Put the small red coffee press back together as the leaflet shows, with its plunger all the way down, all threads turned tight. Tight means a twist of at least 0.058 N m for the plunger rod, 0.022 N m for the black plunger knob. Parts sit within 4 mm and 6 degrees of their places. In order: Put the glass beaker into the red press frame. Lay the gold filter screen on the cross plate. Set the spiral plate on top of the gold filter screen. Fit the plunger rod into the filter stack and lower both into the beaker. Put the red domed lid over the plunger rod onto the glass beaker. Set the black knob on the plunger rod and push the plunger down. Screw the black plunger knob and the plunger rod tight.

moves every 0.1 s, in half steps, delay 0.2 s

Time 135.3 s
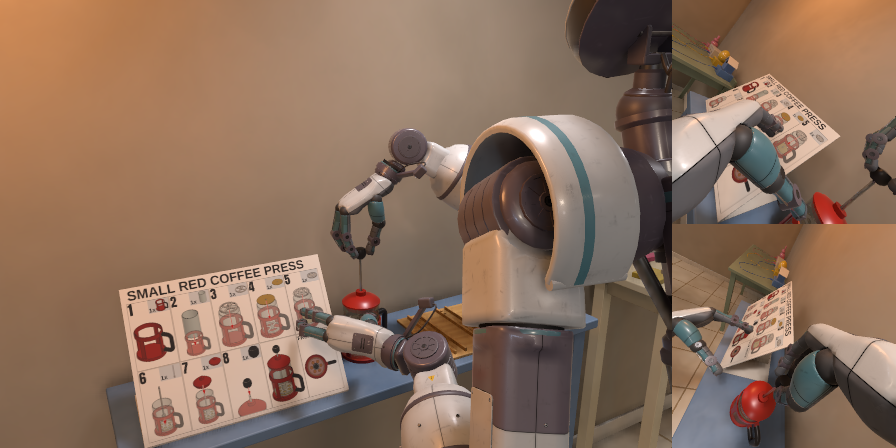C517 R512608552500600500402500482018t521537653i534574655m509577654e637603548 L499634517476520595597515521119t521514652i530372654m506370654e545656361

Rt502516496m500493497
Rt502518495i498490497m500492497
R500500500
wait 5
R499504502 L504502502t500498501i500501500
R501516503t503526492i498486495m499489495 L518508508503494499500t500497501e509510519
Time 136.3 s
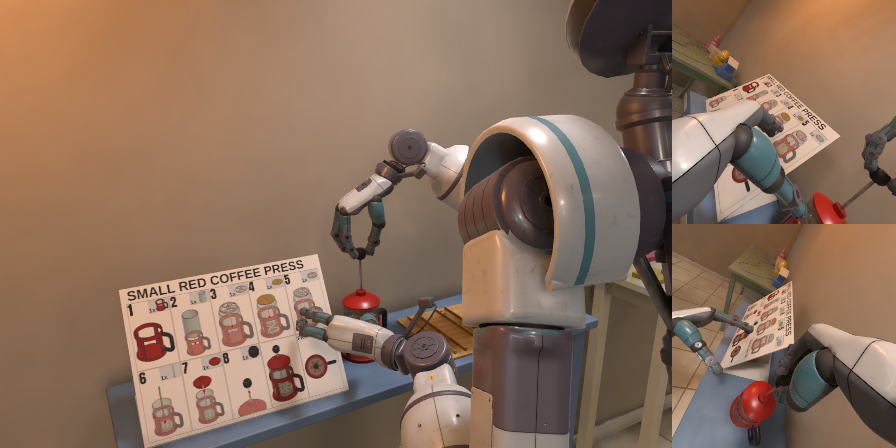C517 R512608552500600500402500482018t521537653i534574655m509576654e637603548 L499634517476520595597515521119t521514652i530372654m506370654e545656361

R501532503t503528490i497485494m499488494 L538516518504484495500t500494502i500502501m500502500e516520539
R500546504 L564526534508476492500t500499500i500497499m500501500e519532569
R499550506 L582532543510470491500m500503500e518540595
R500556504500500500500 L593540548511466489500e518542612
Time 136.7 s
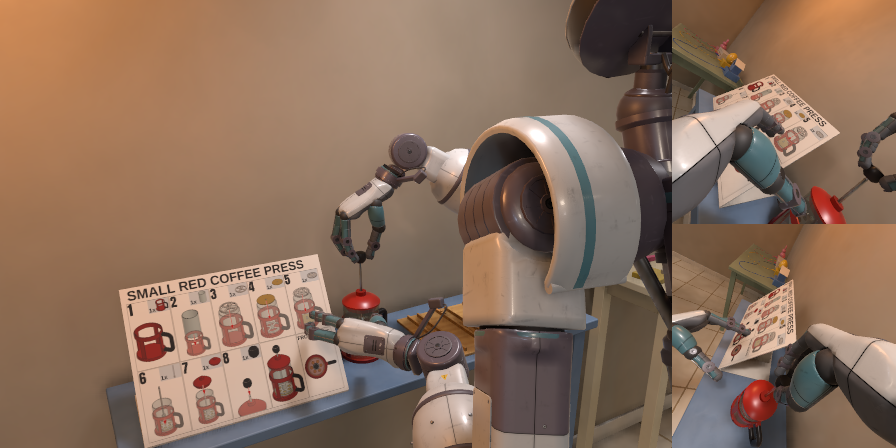C517 R512612552500600500402500482017t521538653i534574655m509576654e638605547 L507636520467517593594512531116t521509653i530375655m506371654e548659369

R500550504 L591538552511466489500t500501500e514538625
R499540502 L571532558510472491500e500530628
R500532500500506500500 L542528564508478492500e483522621
R498520499500534500500 L507518560e465512598
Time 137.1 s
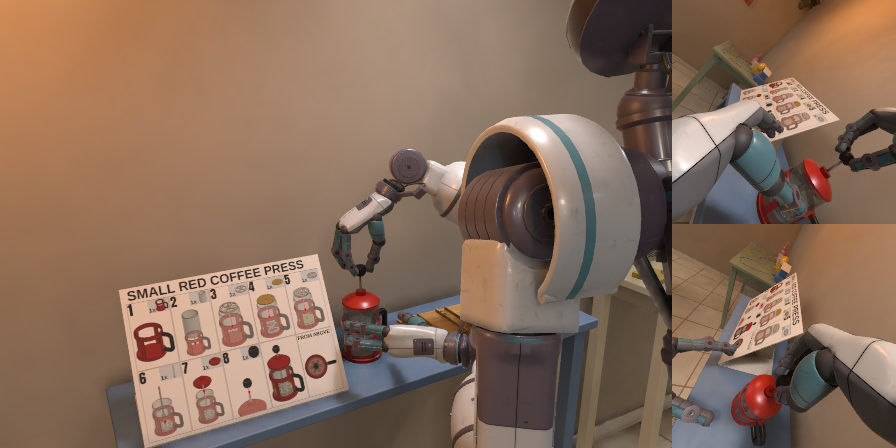C517 R512620553500600500402500482017t521538653i534574655m509576654e639609545 L524644530447513584585503553118t521511653i530373654m506373654e551667393

R497514501500564500500 L482512553502496496500e466504566
R498510499500580500500 L470510544499500497500e476500542
R501508498503584499500 L469504541e485500535
R498508499503584499500 L471506542e488500534
